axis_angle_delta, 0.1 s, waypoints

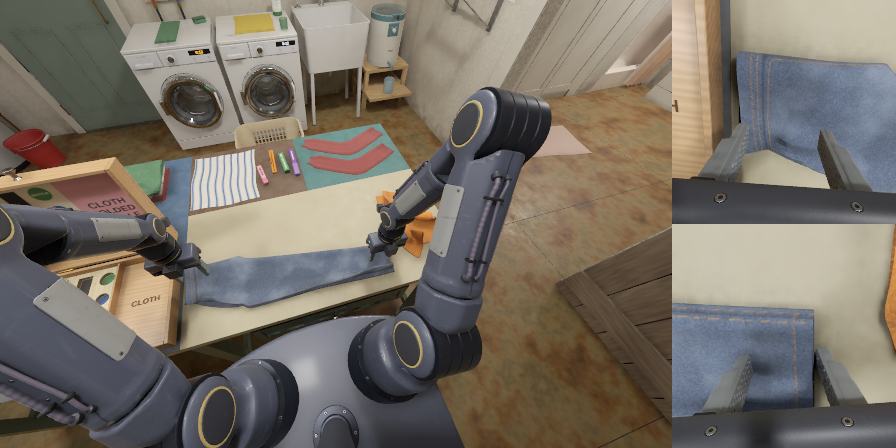R 352 -263 836, 0 5 -100, 1 -100 -5, 58. L 412 296 907, 0 0 -100, 1 -100 0, 62. Base. Head -16 56. Camera 41 -20 1556, 54 -16 -83, -28 -96 0

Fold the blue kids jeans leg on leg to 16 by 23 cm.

right position: 0.0 0.1 -0.1; rotation: -0.99 -0.08 -0.06 0.5; gripper: 5.5
left position: -0.1 0.0 0.0; rotation: 0.01 0.09 1.00 0.4
base: 0.0 0.0 0.0
